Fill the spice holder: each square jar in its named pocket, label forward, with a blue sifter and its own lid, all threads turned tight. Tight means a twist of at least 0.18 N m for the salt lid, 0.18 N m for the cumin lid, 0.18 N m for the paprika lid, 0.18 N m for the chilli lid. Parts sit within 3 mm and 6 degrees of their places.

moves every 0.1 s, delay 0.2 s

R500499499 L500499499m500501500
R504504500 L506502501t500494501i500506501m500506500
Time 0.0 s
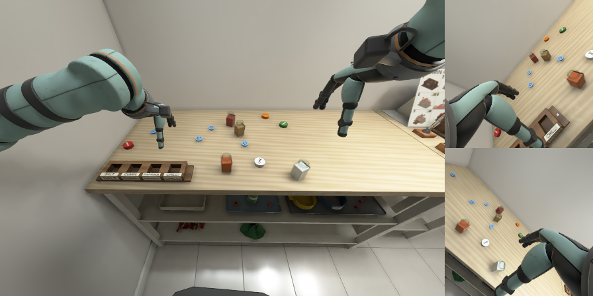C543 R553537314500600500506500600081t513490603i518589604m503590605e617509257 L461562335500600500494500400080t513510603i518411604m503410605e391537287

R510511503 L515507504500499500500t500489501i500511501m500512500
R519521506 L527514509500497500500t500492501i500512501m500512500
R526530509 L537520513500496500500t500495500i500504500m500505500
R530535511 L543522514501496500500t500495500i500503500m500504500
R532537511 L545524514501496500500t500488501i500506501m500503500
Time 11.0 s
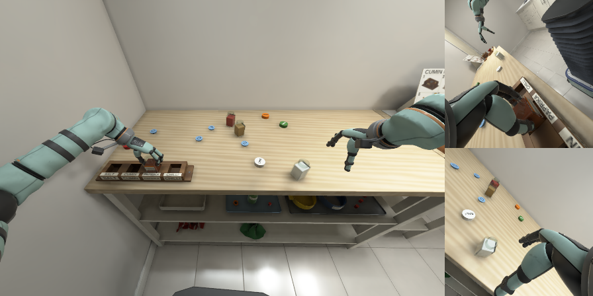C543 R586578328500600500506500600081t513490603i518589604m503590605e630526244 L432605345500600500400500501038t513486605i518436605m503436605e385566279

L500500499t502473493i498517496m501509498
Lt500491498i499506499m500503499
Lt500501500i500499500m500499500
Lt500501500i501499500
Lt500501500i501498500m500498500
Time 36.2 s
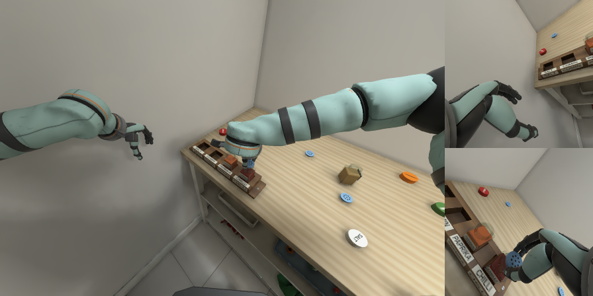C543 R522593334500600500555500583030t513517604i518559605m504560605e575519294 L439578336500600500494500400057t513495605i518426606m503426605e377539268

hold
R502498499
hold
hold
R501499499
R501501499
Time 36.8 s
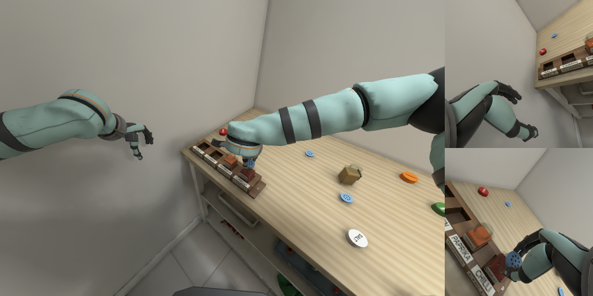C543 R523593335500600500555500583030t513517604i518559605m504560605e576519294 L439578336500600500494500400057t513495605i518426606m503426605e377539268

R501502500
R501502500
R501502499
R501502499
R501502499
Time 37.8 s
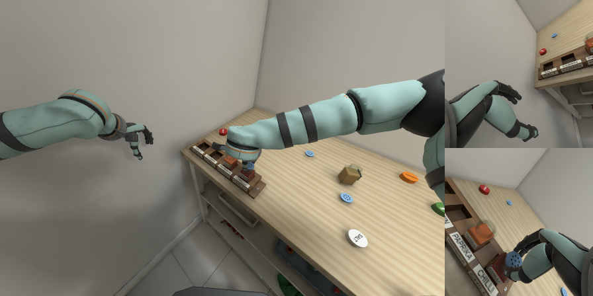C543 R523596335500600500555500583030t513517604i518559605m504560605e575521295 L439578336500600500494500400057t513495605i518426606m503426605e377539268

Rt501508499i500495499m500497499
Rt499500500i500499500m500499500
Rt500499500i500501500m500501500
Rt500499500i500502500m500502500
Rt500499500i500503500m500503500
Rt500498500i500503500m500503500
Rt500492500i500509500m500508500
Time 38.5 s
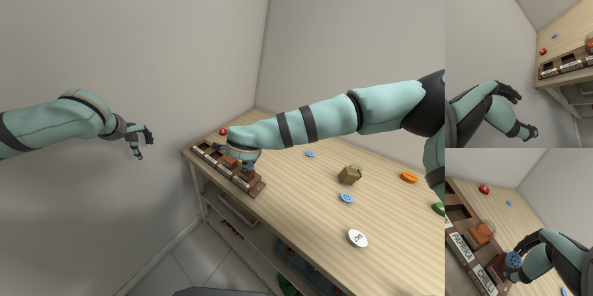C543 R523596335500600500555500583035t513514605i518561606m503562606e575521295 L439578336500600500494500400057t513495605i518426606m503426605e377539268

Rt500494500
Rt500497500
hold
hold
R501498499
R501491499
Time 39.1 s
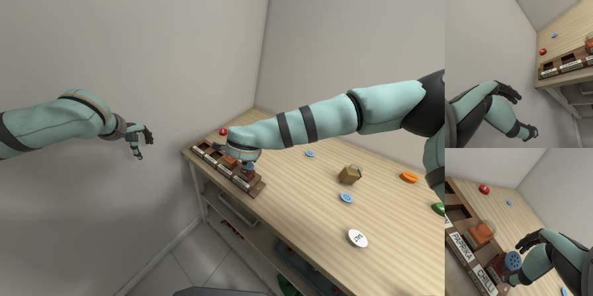C543 R523596335500600500555500583048t513509605i518570606m503569606e575521295 L439578336500600500494500400057t513495605i518426606m503426605e377539268

R501480499
R512476498500499500500
R530479498500497500500
R545485499500496500500t500495500i500505500m500505500
R553493499500496500500t500494500i500506500m500506500
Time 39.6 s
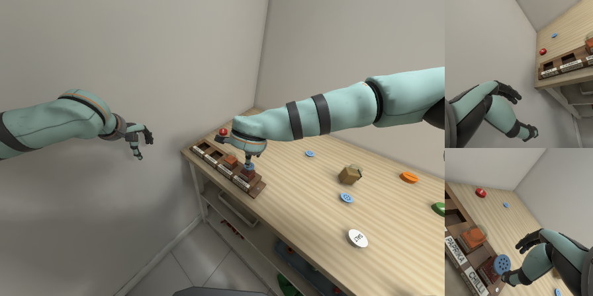C543 R529587335500600500553500584048t513509605i518570605m503569606e583516291 L439578335500600500494500400057t513495605i518426606m503426605e377539268

R556498499500495500500
R555500499499495499500
R555500498499495499500
R555500498500495500500
R555499499500496500500
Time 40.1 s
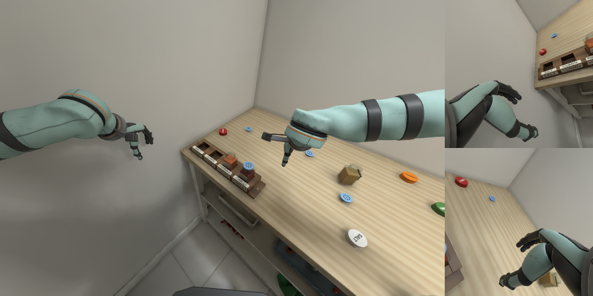C543 R559586335500600500545500589059t513503605i518576606m503575606e608516275 L439578336500600500494500400057t513495605i518426606m503426605e377539268

R555499499500496500500
R556500499500495500500
R555500499501495499500
R555499498501496499500
R555499499500496500500
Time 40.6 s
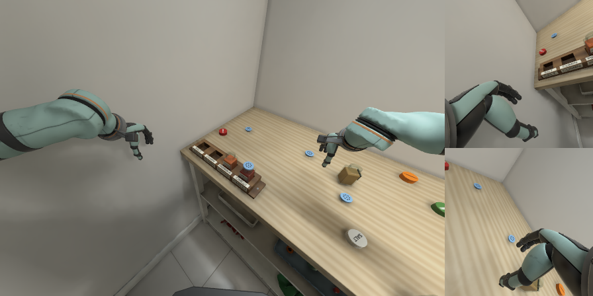C543 R590587335500600500536500593060t513503605i518576606m503575606e624522255 L439578336500600500494500400057t513495605i518426606m503426605e376539268

R553501499500495500500
R550503499500495500500
R538507499500497499500
R519513499
R506513499
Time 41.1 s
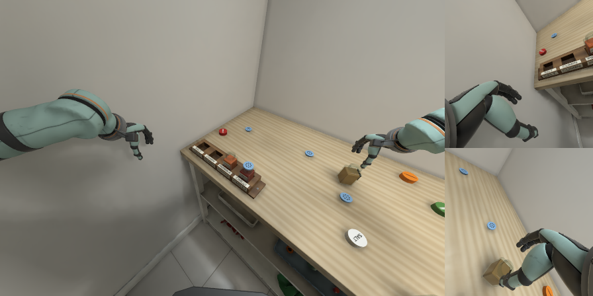C543 R617589335500600500528500596060t513503605i518576606m503575606e629525243 L439578336500600500494500400057t513495605i518426606m503426605e376539269

R500507499
hold
hold
hold
hold
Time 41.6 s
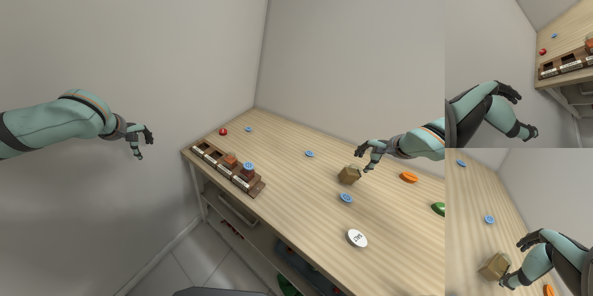C543 R619593335500600500528500596060t513503605i518576606m503575606e630526244 L439578336500600500494500400057t513495605i518426606m503426605e377539268

hold
hold
R498498499
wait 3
R498508500
R497518500
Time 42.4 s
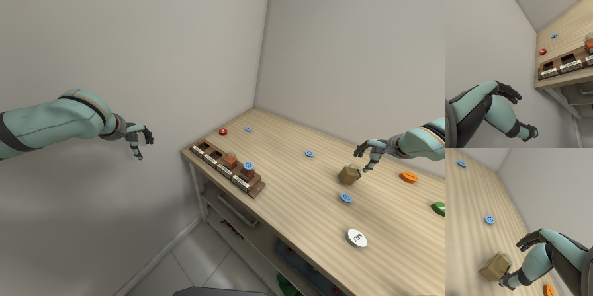C543 R618593335500600500528500596060t513503605i518576606m503575606e630526244 L439578336500600500494500400057t513495605i518426606m503426605e376539268

R498523500
R499524500t500502500i500498500m500497500
R499520499t500504500i500496500m500495500
R499514498t500504500i500496500
R500506498t500504500i500496500m500495500
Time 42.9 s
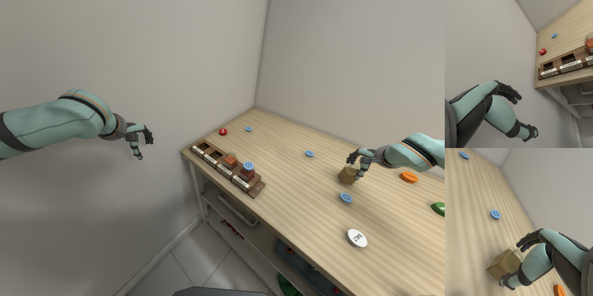C543 R617606336500600500528500596056t513505605i518574605m503573606e629530248 L439578336500600500494500400057t513495605i518426606m503426605e376539268

R500500499t500504500i500496500m500495500
Rt500504500i500496500m500495500
Rt500504500i500495500m500495500
Rt500504500i500495500m500494500
Rt500504500i500495500m500499500
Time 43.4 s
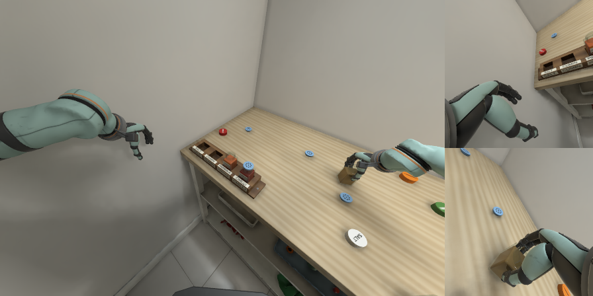C543 R618608336500600500528500596044t513510605i518568606m503566606e629530249 L439578336500600500494500400057t513495605i518426606m503426605e377539268

Rt500499500i500495500
Rt500501500i500499500m500498499
Rt500513498i500492498m500493498
Rt502527494i499484496m500490497
R499498499500501501500t503535489i499479494m500487496 L501498499
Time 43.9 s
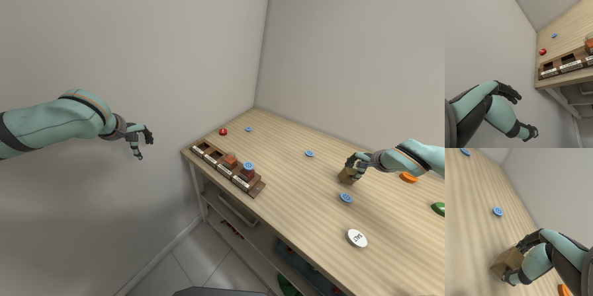C543 R618608336500600500528500596041t513511605i518564605m503564605e629530249 L439578336500600500494500400057t513495605i518426606m503426605e376539268

R496495498500507500500 L510498498
R493492498500515500500t503534489i500478494m501486496e496495508 L519499497
R489489498500523500500 L522499498
R486486497500528500500 L519499498
R485486496500531499500 L511499498
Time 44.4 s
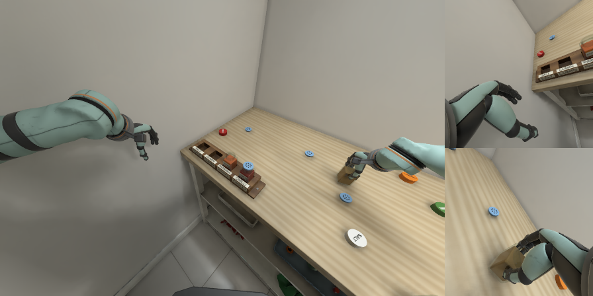C543 R615606335499600500549500587038t513513604i518563605m504563605e628529251 L446578335499600500494500400057t513495605i518426606m503426605e380541274

R485485496500533499500
R484485497500533500500
R483485497500532500500
R484485496499532499500
R485485496499533500500
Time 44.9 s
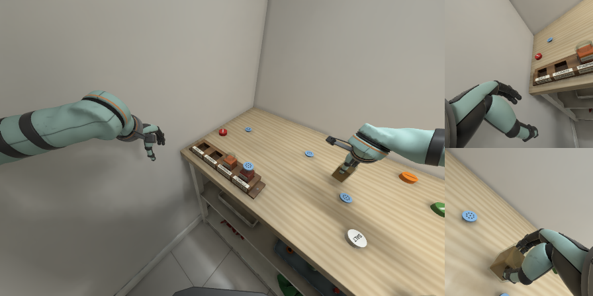C543 R607599334499600501590500543038t513513604i519563605m504564605e622526263 L449578335500600500494500400057t513495605i518426606m503426605e381541276

R485485497499533500500
R484486497499532500500
R484486496500532500500
R484485496500533500500
R485485496499533500500
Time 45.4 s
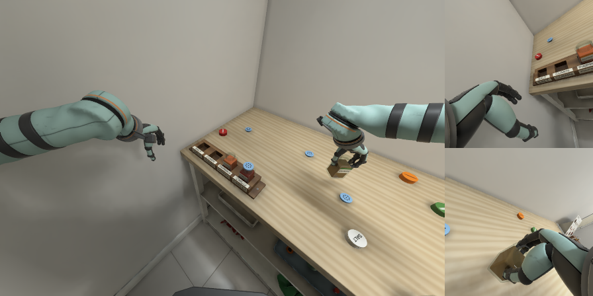C543 R599591332500600501598500482038t513513604i519563605m504563605e611523275 L449578335500600500494500400057t513495605i518426606m503426605e381541276

R485486496499532500500
R485486496500532500500
R485486496500532500500
R485486496500532501500
R485486496500532501500
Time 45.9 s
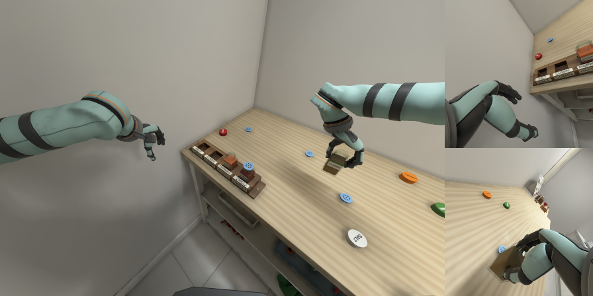C543 R590584330500600500568500427038t513513604i519563605m504563605e602521282 L449578335500600500494500400057t513495605i518426606m503426605e381541276

R486486496499531500500
R488487496499529500500e492500506
R490490497500523500500e494498503
R493493497500516500500e497500502
R497495498500508500500e498502502
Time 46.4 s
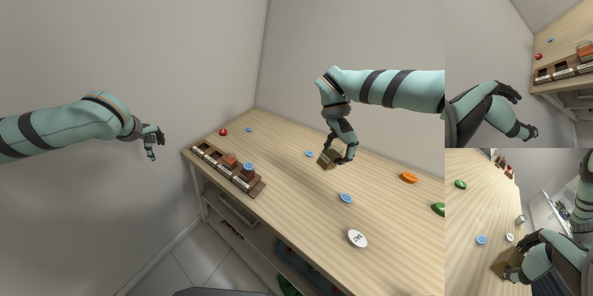C543 R583578329500600500519500402038t513513604i519563605m504563605e599521284 L449578335500600500494500400057t513495605i518426606m503426605e381541276

Re497501503
hold
hold
hold
hold
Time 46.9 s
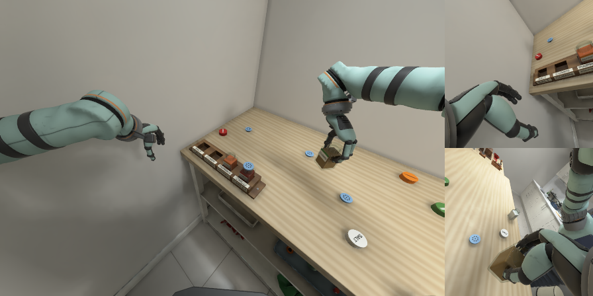C543 R582577329500600500512500401038t513513604i519563605m504563605e599521285 L449578335500600500494500400057t513495605i518426606m503426605e381541276

R500499498
R500499497
hold
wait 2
B500500504
B500499516
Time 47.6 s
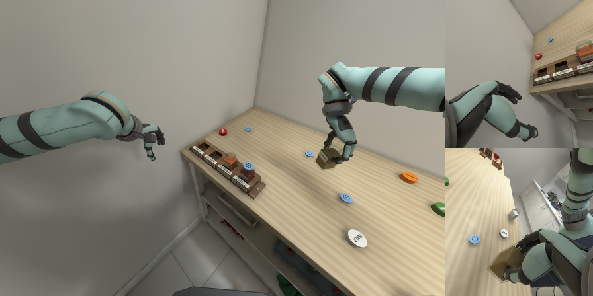C543 R582577329500600500512500401038t513513604i519563605m504563605e599521284 L449578335500600500494500400057t513495605i518426606m503426605e381541276

B501499533
B501499548
B501498558
B502497563
R500498498 B502498563
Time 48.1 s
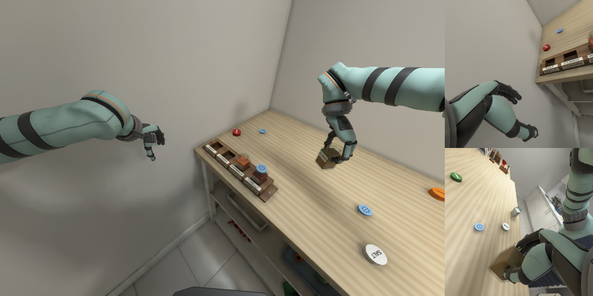C543 R582577329500600500512500401038t513513604i519563605m504563605e599521284 L449578335500600500494500400057t513495605i518426606m503426605e381541276

B501498558
B501498548
B501499534
B500500517
B500499510
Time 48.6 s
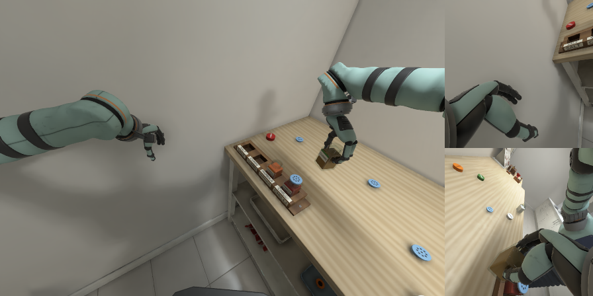C543 R582577329501600500512500401038t513513604i519563605m504563605e599521284 L449578335500600500494500400057t513495605i518426606m503426605e381541276

B501496519
B503494535
B504492548
B505490558
B506489563
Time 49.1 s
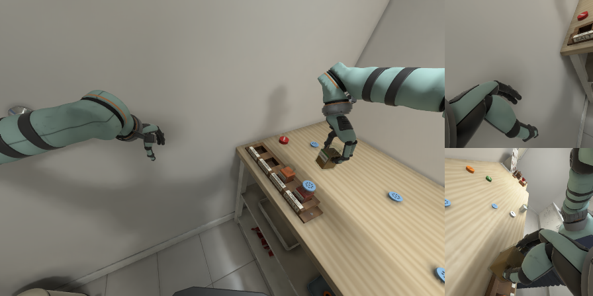C543 R582577329500600500512500401038t513513604i519563605m504563605e599521285 L449578335500600500494500400057t513495605i518426606m503426605e381541276

B506489563
B505491558
B504493548
B502494533
B501497516
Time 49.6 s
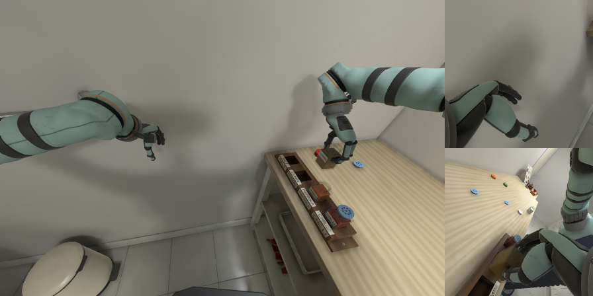C543 R582577329500600500512500401038t513513604i519563605m504563605e599521284 L449578335500600500494500400057t513495605i518426606m503426605e381541276

hold
hold
hold
R500509499
R500522499t504534489
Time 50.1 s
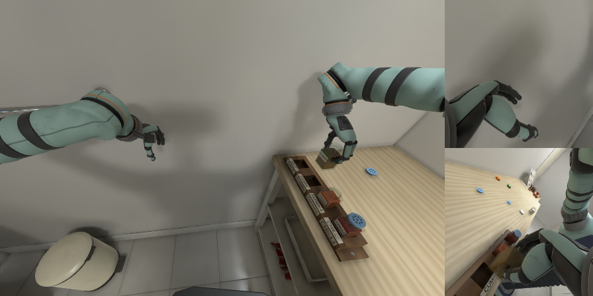C543 R582577329500600500512500401038t513513604i519563605m504563605e599521284 L449578335500600500494500400057t513495605i518426606m503426605e381541276

R500532499
R501536499501501500500
R501530499
R500520499
R499510499500500501500
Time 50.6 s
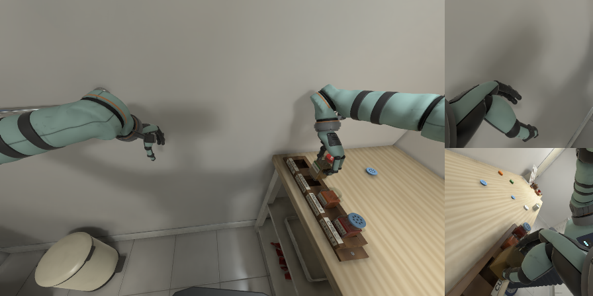C543 R582594329501600500511500401038t515513605i519563605m504563605e601532286 L449578335500600500494500400057t513495605i518426606m503426605e381541276

R499503498
hold
hold
hold
hold
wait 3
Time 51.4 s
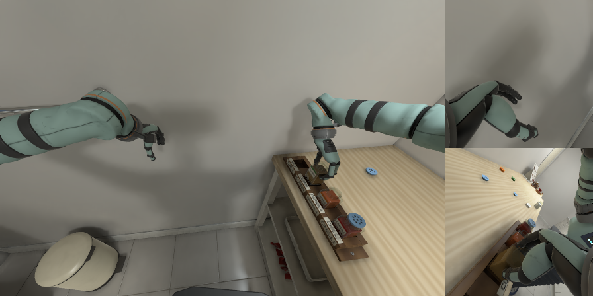C543 R582597329500600500511500401038t515513605i519563605m504563605e602534287 L449578335500600500494500400057t513495605i518426606m503426605e381541276

R500498499
hold
R500498499t501534489
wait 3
R499499499500499500500
R499501500500497500500
R499502499
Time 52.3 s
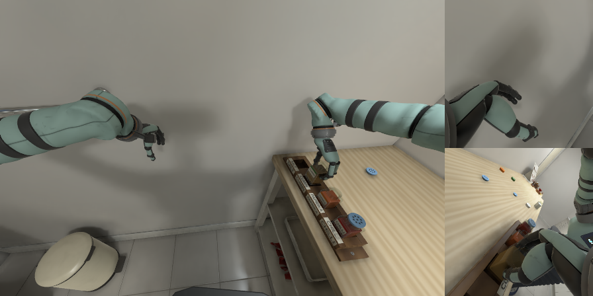C543 R582597329500600500511500401038t514513605i519563605m504563605e601534287 L449578335500600500494500400057t513495605i518426606m503426605e381541276

R500502499
R500503499
R500503498
R500503498
R500503499
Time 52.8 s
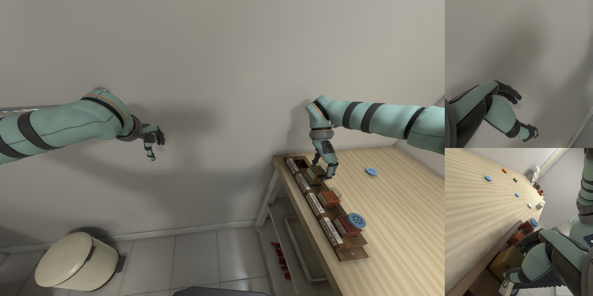C543 R582600330500600500513500401038t514513605i519563605m504563605e601536288 L449578335500600500494500400057t513495605i518426606m503426605e381541276

R500503499
R500503498
R500503498
R500503499
R500503499
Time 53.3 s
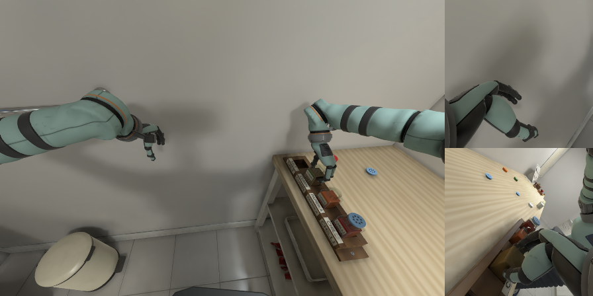C543 R582603329500600500513500401038t514513605i519563605m504563605e601537288 L449578335500600500494500400057t513495605i518426606m503426605e381541276

R500503498
R500503498
R500503499
hold
hold
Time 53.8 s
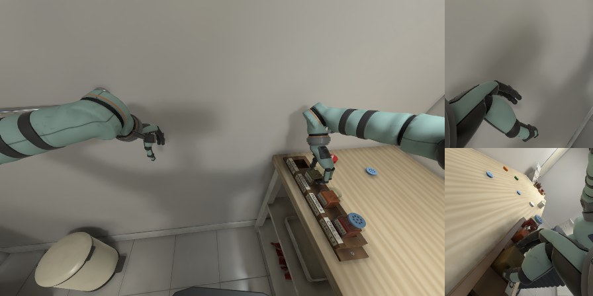C543 R582605329500600500513500401038t514513605i519563605m504563605e601539288 L449578335500600500494500400057t513495605i518426606m503426605e381541276

Rt502527493i499483496m500490498
Rt500509499i499494499m500496499
Rt500499500i500501500m500501500
Rt500499500i500501500
Rt500499500i500502500m500502500
Rt500498500i500502500m500502500
Rt500494500i500505500m500505500
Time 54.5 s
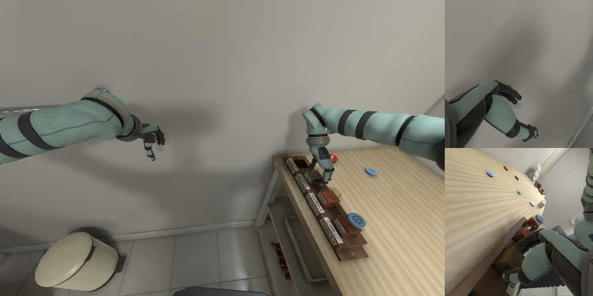C543 R582606330500600500513500401043t514510605i518566605m504566606e601539289 L449578335500600500494500400057t513495605i518426606m503426605e381541276

Rt499491500i500510500m500510500
R500499498t499494500i500508500m500507500
Rt499498500i499504500
hold
R500498499t500501500
R500495499
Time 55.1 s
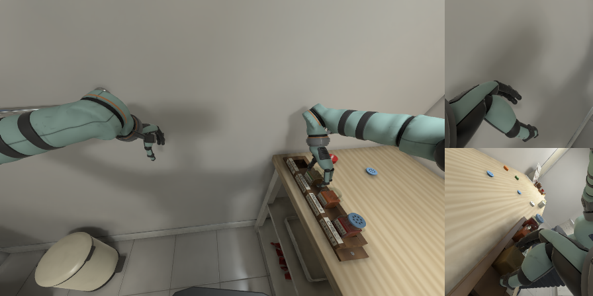C543 R582606329500600500513500401058t513503605i518574605m504574606e601539288 L449578335500600500494500400057t513495605i518426606m503426605e381541276

R500486499t500501500
R501475499500499500500
R509465500500494500500
R520462503500487500500t500502500i500498500m500497500
R533478506500479500500t500503500m500499500
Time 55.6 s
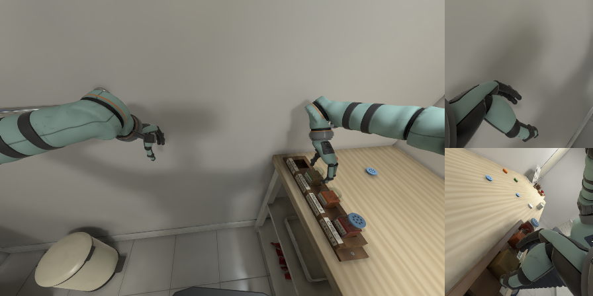C543 R584596330500600500517500402057t513504605i518574605m504574606e601532287 L449578335500600500494500400057t513495605i518426606m503426605e381541276

R544497509500472499500t500514499i500491500m500495499
R549506511500469499500t499500500i500499500m500499500
R550508511500469499500t500512499i500491499m500494499
R550508510501469499500t500495500i500503500m500501500
R550508509501468500500
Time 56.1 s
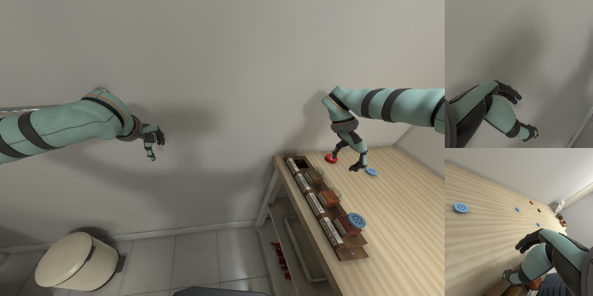C543 R607593336499600499563500422046t513511605i517569605m504570605e602526284 L449578335500600500494500400057t513495605i518426606m503426605e381541276

R549509509501468499500i500505500
R549509510501469499500t500497500
R550508511501469499500
R549509510501469499500
R547511509501470500500
